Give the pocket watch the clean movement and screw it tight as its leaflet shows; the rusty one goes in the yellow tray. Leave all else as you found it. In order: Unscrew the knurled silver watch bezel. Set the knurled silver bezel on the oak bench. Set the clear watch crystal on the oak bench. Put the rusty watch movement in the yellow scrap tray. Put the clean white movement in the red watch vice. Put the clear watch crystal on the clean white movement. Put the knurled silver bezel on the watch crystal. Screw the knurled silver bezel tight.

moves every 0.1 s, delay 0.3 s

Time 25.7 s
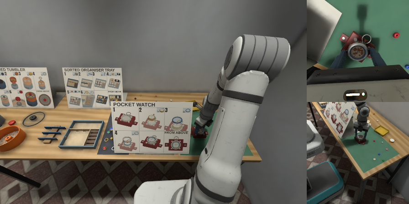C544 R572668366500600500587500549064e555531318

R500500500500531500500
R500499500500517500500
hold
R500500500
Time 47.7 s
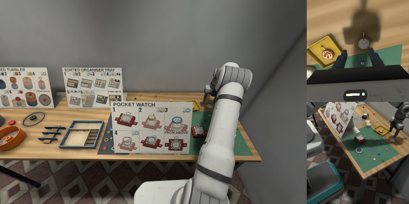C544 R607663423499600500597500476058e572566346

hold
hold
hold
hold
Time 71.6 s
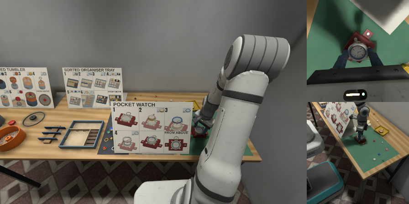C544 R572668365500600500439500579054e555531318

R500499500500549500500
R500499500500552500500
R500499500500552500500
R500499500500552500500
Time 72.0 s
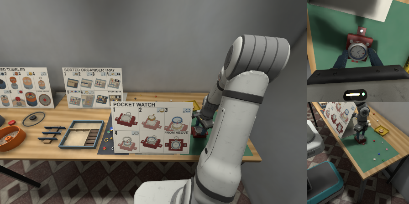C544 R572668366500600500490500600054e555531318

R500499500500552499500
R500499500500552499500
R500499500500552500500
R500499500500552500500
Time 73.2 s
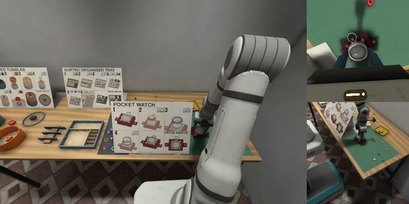C544 R572668366500600500593500462054e555531318

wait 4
R500498500
hold
hold
R500498500500500500510
hold
hold
hold
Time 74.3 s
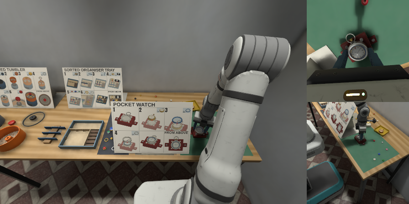C544 R572668366500600500592500460054e555531318

R500501499500494500500
R500501499500483500500
R500500499500469500500
R500499500500457500500
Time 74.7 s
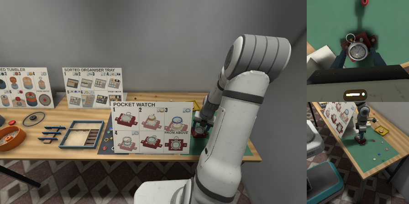C544 R572668366500600500592500461064e555531318

R499499500500451500500
R500500500500449500500
R500500500500448500500
R500500500500448500500
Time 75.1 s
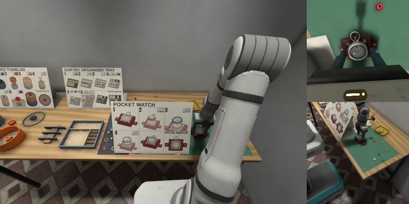C544 R572668365500600500600500508064e555531318

R500500500500448500500
R500500500500448501500
R500500500500448501500
R500500500500448500500
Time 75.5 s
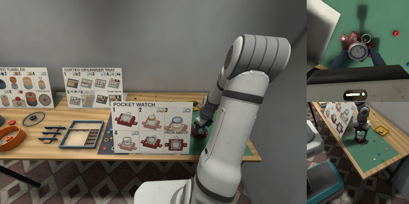C544 R572668366500600500568500574064e555531318

R500500500500448500500
R500500500500448500500
R500499500501453501500
R500499500501462501500
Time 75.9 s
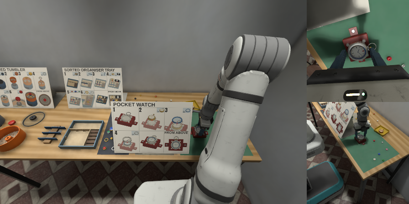C544 R572668366500600500499500600064e555531318

R500500500500475500500
R500500500500488500500
hold
R500499499500500500500
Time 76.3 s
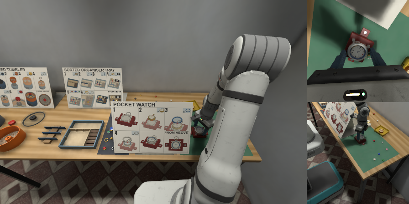C544 R572668366500600500442499581064e555531318

R500500499500500500481
R500500500
hold
hold
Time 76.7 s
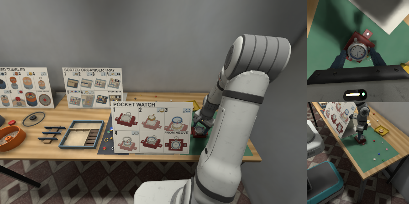C544 R572668365500600500437500578064e555531318

hold
hold
R500500500500506499500
R500500500500517499500
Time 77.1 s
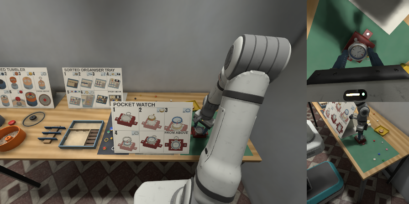C544 R572668365500600500437500577055e555531318

R500500500500531500500
R500500500499543500500
R500500500499549500500
R500500500500551500500
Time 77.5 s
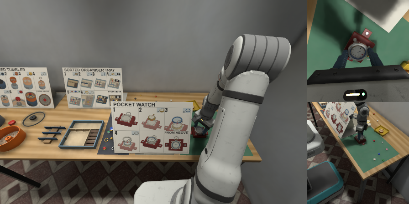C544 R572668366500600501450500587055e555531318

R500500500499552500500
R500500500499553500500
R500500500499552500500
R500500499499552500500
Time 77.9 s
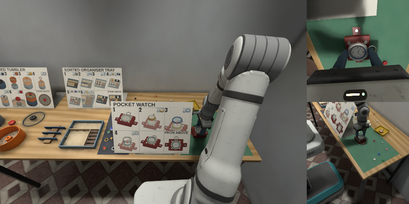C544 R572668366500600501518499598055e555531318

R500500499499552500500
R500500499499552500500
R500500499500552500500
R500500499500552500500
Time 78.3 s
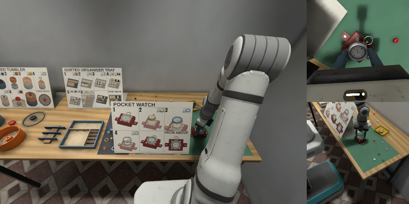C544 R572668366500600501580500560055e555531318

R500500499500547500500
R500500499499538500500
R500500499499526500500
hold
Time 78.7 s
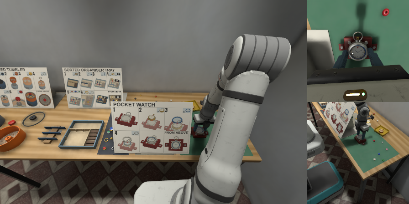C544 R572668366500600501599500490055e555531318

R500500499500503500500
hold
hold
R499500499500500500510
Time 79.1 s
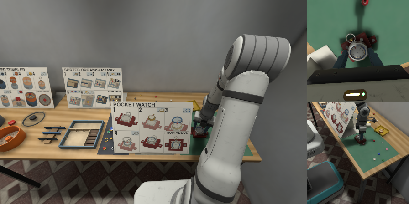C544 R572668366500600500592500460055e555531318

R499500499500500500509
hold
hold
hold
hold
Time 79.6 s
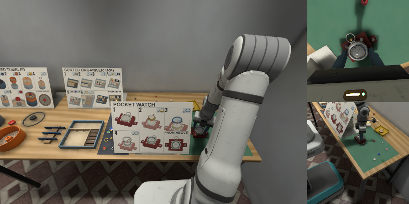C544 R572668365500600500591500459064e555531318

R501499500500493500500
R501499500500482500500
R500500500500470500500
R500500500500458500500
R500500500500451500500
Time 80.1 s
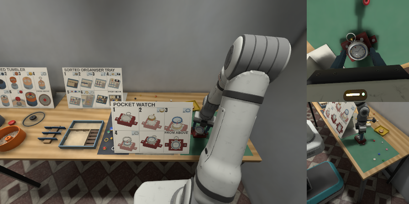C544 R572668365500600500596500470064e555531318

R500500500500448500500
R500500500500448500500
R500500500500448500500
R500499500500448500500
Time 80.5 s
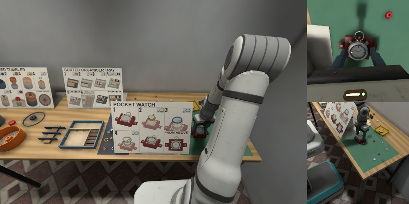C544 R572668365500600500594500535064e555531318

R500499500500448501500
R500500500500448501500
R500500500500448500500
R500500500500448500500
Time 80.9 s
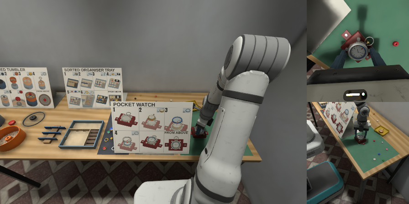C544 R572668366500600500545500590064e555531318

R500500500500448500500
R500500500500453501500
R500500500501462501500
R500500500501475500500
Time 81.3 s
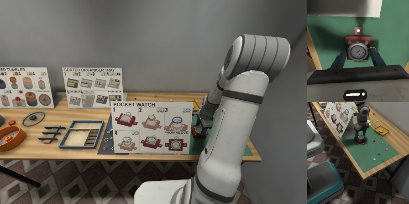C544 R572668366500600500472500596064e555531318

R500500499500488500500
hold
R500499500500500500500
R500499500500500500482
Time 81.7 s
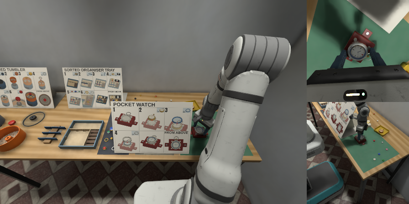C544 R572668365500600500437500578064e555531318

R500500500
hold
hold
hold
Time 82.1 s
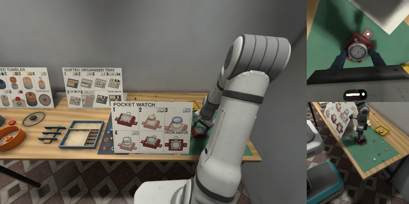C544 R572668365500600500437500577064e555531318

hold
hold
hold
R500500500500507500500
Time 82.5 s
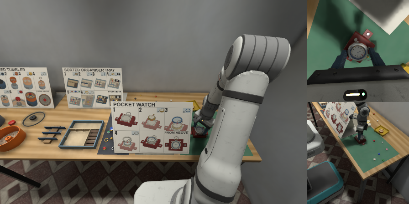C544 R572668365500600500437500577056e555531318

R500500500500517500500
R500500500500530499500
R500500500500542499500
R500500500500550500500
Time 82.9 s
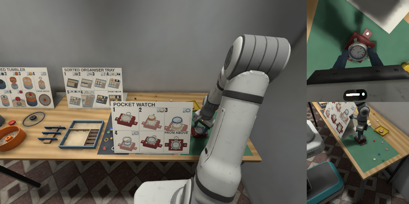C544 R572668366500600500446500584055e555531318

R500500500500552500500
R500499500500552500500
R500499500500552500500
R500499500500552500500
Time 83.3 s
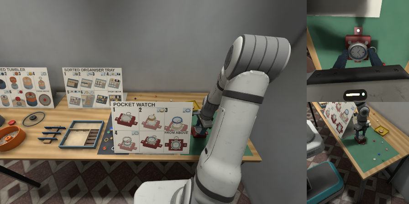C544 R572668366500600500509500600055e555531318

R500499500499552500500
R500499499499552500500
R500499499500552500500
R500499499500552500500
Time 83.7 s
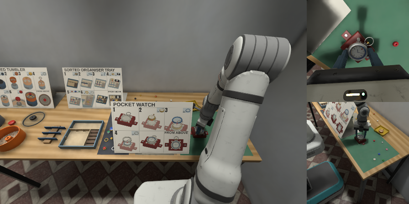C544 R572668366500600500574500567055e555531318

R500499499499552500500
R500499499499547500500
R500499499500538500500
R500499499500525500500
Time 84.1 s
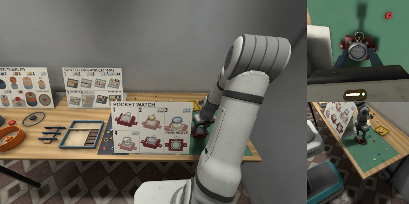C544 R572668366500600500600500498055e555531318

R500499499500512500500
hold
hold
R500499499499500500510
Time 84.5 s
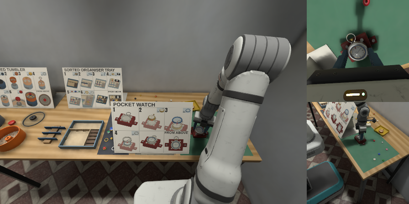C544 R572668366500600501592500460055e555531318

R500499499499500500509
hold
hold
R500500500500498500500
R500500501500488500500
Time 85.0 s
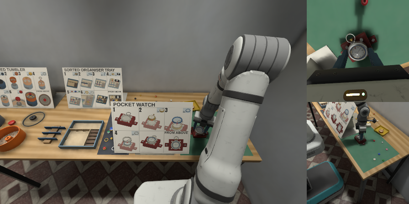C544 R572668365500600500591500460061e555531318

R500500500500476500500
R499500500500463500500
R500500500501454500500
R500500500501449500500
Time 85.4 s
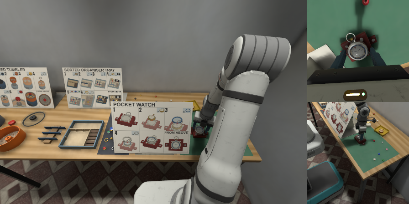C544 R572668366500600500595500470064e555531318

R500500500500448500500
R500500500500448500500
R500500500500448500500
R500499499500448500500
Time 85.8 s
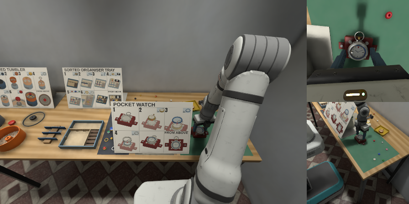C544 R572668366500600501594500535064e555531318

R500499500500448500500
R500500500500448501500
R500500500500448501500
R500500500500448500500
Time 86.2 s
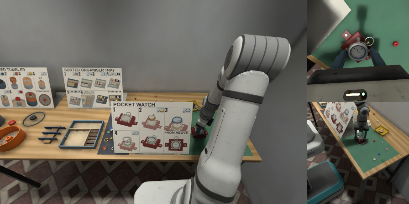C544 R572668365500600500545500590064e555531318

R500499500500449500500
R500500500500457500500
R500500500500468500500
R500500500500482500500
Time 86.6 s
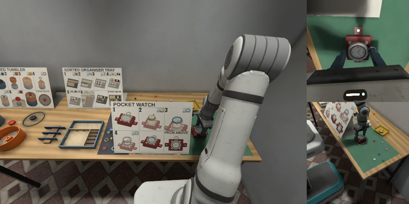C544 R572668366500600500472500596064e555531318

hold
hold
R500500500500500500482
hold
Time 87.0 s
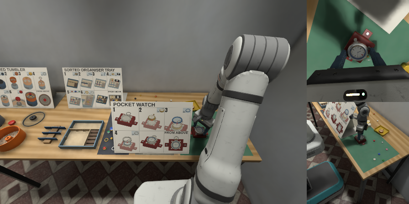C544 R572668366500600500437500578064e555531318

hold
hold
hold
hold
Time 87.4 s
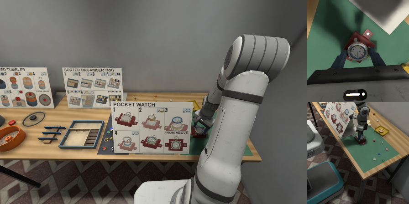C544 R572668366500600500437500577055e555531318

R500500500501502500500
R500500500501512500500
R500500500500524500500
R500500500500538500500
R500500500500548500500
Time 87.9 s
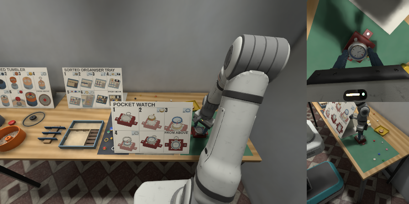C544 R572668366501600500439500579055e555531318

R500500500500552500500
R500500500500553500500
R500499500500553500500
R500499500500553500500
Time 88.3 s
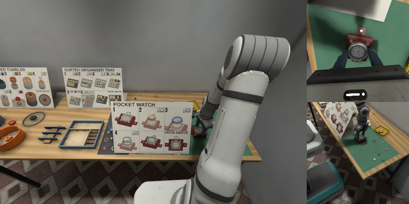C544 R572668366500600500492500600055e555531318

R500499500500553499500
R500499500500552499500
R500499500500547500500
R500499500500541500500
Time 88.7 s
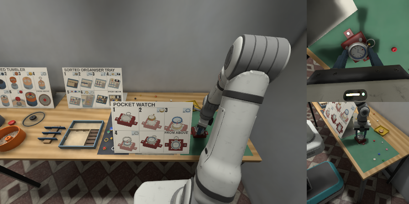C544 R572668366500600500563500578055e555531318

R500499500500532500500
R500500500500524500500
R500500499500515500500
hold
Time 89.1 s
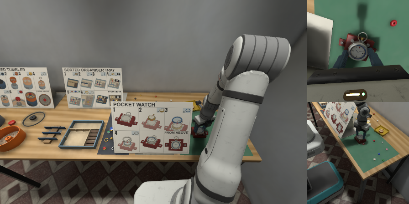C544 R572668366500600500596500526056e555531318

R500500500500502500500
hold
R500500500500501500513
hold
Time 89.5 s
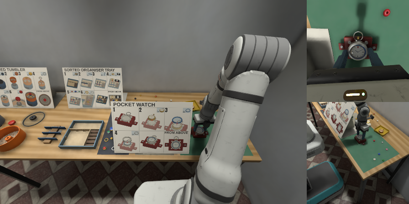C544 R572668366500600500600500510055e555531318

hold
hold
hold
hold
R500498500
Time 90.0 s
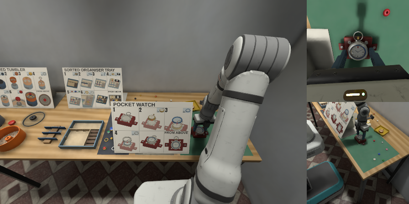C544 R572668366500600500600500509068e555531318

R500488500
R502477499500500500504
R510468497
R519464494500500500509
R526463493
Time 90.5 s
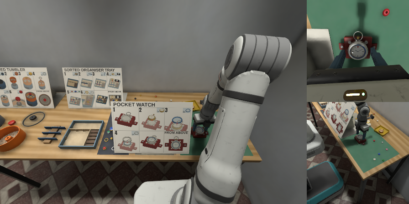C544 R572665366500600500600500509068e554529314

R529465492500500500503
R526472493
R519480494
R510489497
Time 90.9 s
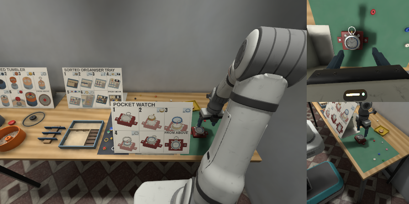C544 R581650363500600501600500509080e554523304

hold
hold
hold
hold
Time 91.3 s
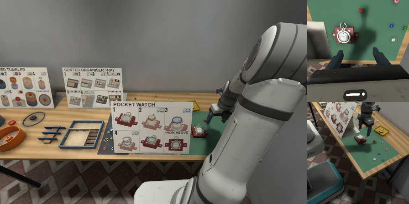C544 R587643361500600501600500509080e554522300

hold
R500501500
hold
hold
hold
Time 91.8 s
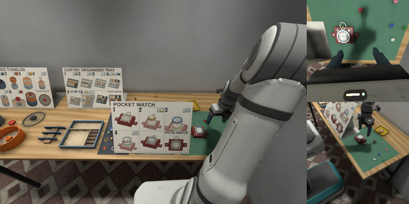C544 R587643361500600500600500509080e554522300

hold
hold
hold
hold
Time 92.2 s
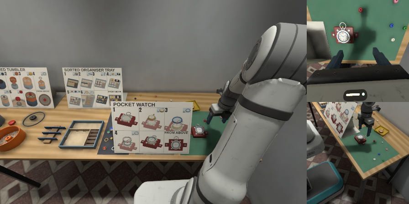C544 R587643361500600500600500509080e554522300

hold
hold
hold
hold
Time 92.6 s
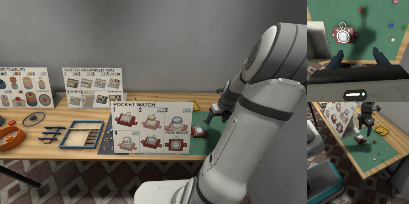C544 R587643361500600500600500509080e554522300

done
